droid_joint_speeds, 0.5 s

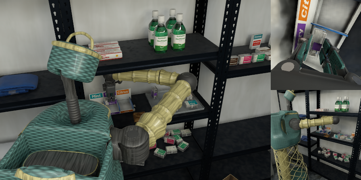R joints 96 31 85 110 -102 -77 150, 730 31 97, 28 10 -95, -89 -34 -30, 32. Torso joints 731. Base. Camera -702 -350 1046, 85 12 -52, 13 -99 -3

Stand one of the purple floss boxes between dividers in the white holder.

[-0.05, -0.02, -0.03, -0.05, -0.02, 0.02, -0.02, 0.75, 0.000, 0.000, 0.000, 0.000]
